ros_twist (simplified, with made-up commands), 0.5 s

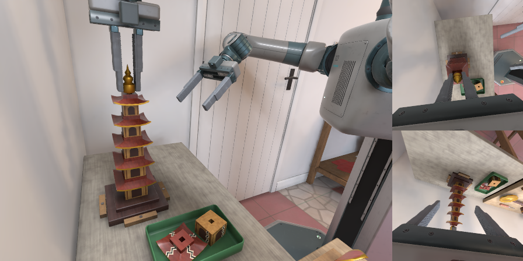R 557 147 268, 41 65 -64, -84 54 0, 110. L 665 319 324, 5 -5 -100, -73 -69 0, 26. Base. Camera 404 718 396, 22 -91 -35, -96 -26 6

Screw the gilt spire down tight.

right_twist: {linear: {x: 0.000, y: 0.000, z: 0.000}, angular: {x: 0.00, y: 0.00, z: 0.00}}
right_gripper: {position: 0.110}
left_twist: {linear: {x: 0.000, y: 0.000, z: 0.000}, angular: {x: 0.03, y: 0.02, z: 0.00}}
left_gripper: {position: 0.040}
cmd_vel: {linear: {x: 0.000, y: 0.000}, angular: {z: 0.000}}
